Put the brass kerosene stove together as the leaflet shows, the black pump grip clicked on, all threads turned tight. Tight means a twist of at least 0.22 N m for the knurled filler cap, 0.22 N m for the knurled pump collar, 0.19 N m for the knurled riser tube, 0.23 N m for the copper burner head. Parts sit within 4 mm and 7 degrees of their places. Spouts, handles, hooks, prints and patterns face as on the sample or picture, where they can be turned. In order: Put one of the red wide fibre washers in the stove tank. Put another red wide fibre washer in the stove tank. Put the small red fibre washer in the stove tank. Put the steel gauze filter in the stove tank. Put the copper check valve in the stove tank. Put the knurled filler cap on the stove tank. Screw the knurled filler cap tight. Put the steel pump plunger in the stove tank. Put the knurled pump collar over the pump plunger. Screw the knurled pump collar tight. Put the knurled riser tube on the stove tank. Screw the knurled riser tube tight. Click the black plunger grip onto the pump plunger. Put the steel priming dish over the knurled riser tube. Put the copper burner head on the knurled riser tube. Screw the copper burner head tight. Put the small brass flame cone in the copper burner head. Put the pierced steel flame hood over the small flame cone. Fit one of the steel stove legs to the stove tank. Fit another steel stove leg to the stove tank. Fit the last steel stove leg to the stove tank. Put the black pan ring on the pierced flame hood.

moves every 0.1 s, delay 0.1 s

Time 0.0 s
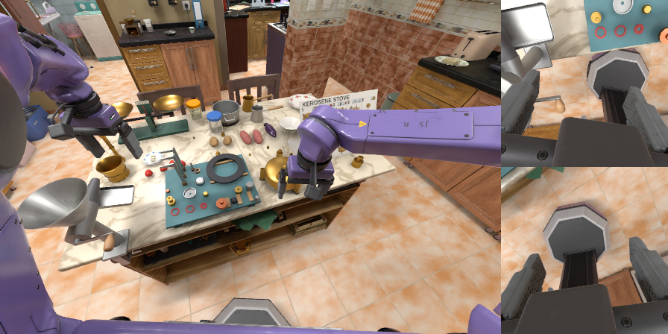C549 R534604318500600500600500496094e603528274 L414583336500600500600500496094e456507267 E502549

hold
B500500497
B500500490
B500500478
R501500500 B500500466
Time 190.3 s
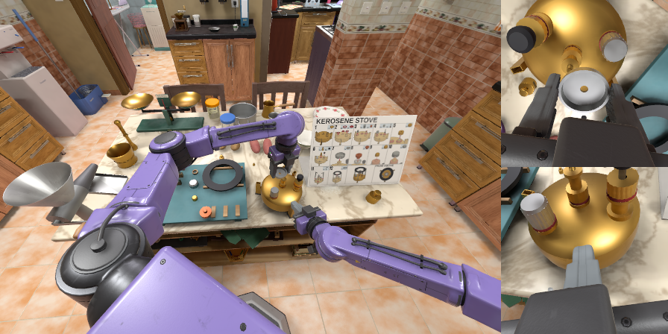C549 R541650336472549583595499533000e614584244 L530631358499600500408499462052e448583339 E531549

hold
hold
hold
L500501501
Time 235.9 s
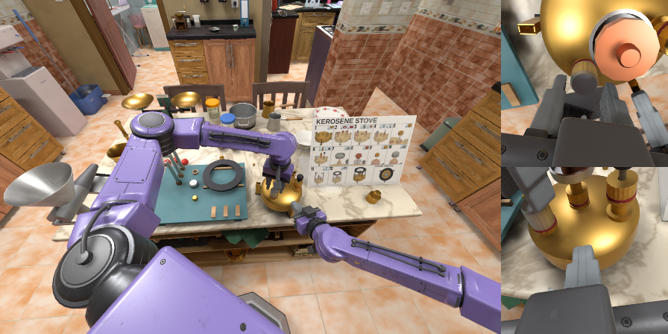C549 R541651337472547584594499533000e614585244 L524641348501600500594500465039e442569339 E531549

L501524501
L501518501
L500512501
hold
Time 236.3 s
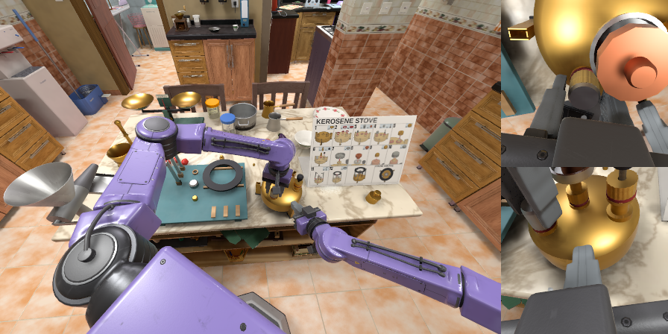C549 R541651336472547583594499533000e614585244 L524648347500600500594500465039e443572339 E531549

hold
L500502502500500501500
L501502502500500501484
hold
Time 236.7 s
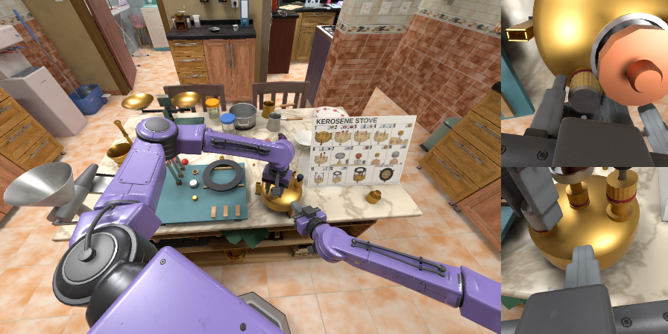C549 R541651337472547583594499533000e614585244 L524648348500600500594500465034e443573339 E531549

L500501502
hold
hold
L500501502500500500490
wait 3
L500501502500505500500
L500501502500509500500
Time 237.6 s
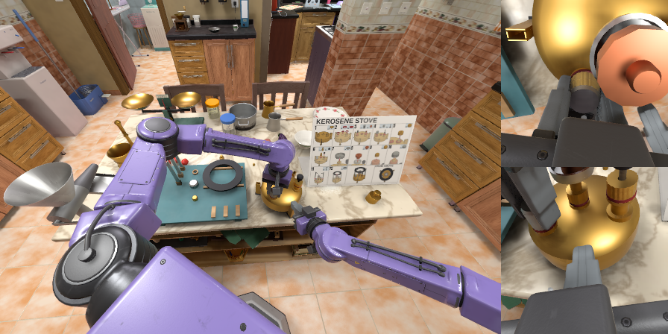C549 R541651337472547584594499533000e614585244 L524648348500600500594500465031e443573339 E531549

L500501502500510500500
L500501501
hold
hold
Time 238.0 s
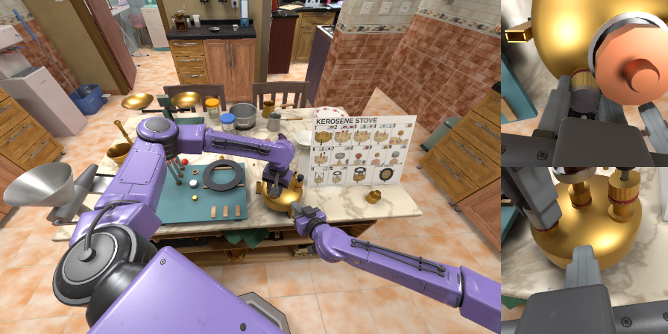C549 R541651336472547583594499533000e614585244 L524648348500600500592500460031e443572339 E531549

hold
R501505501495500499500 L500501500500504500510
R501501501493500498500 L500500500500504500509
R502496500491501497500 L500492500
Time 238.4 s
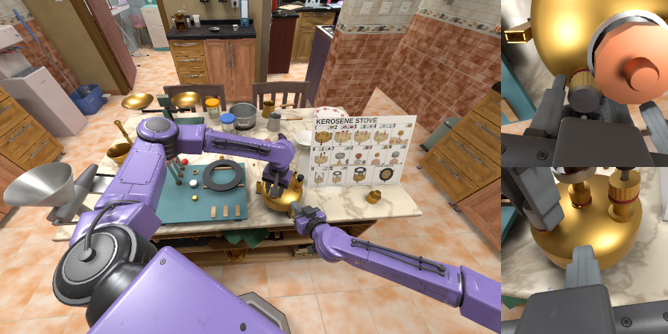C549 R541651336472548583594499533000e614585244 L524648348500600500591500459040e443572339 E531549

R503492497491501497500 L500482501e496495500
R507490485493501498500 L497469500
R510491472495500499500 L491461499
R514496460 L476462499
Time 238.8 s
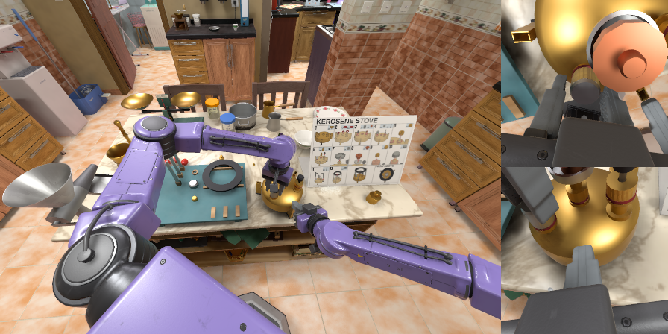C549 R542649334473556579595500532000e613577246 L524643347500600500590500457040e442571338 E531549

R515499455e522497466 L460470500500500501497e458488491
R514501458e520502466 L445484501e445496486
R511501465e516504470 L435496502e439505481
R507501477e510502480 L429504502
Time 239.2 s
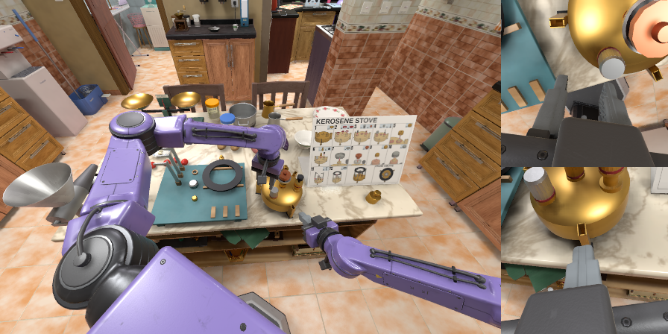C549 R546648322473557578595500532000e619574238 L512634348500600501590500457037e432567337 E531549

Re505502489 L426509502
L425511502
L425512502499500500497
L425512501
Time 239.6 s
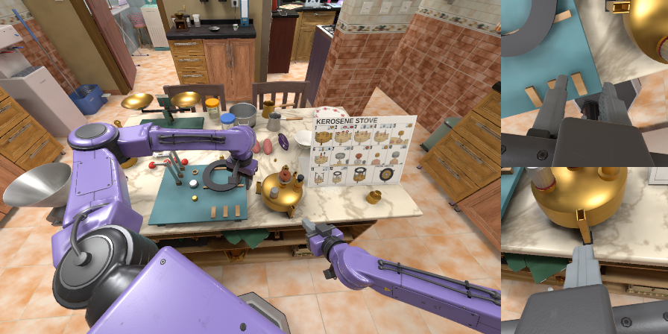C549 R548648317473557578595500532000e622575233 L491637349500600500590500457036e413569329 E531549

L425512501
L425512501500501501500
L426513501
L428515501
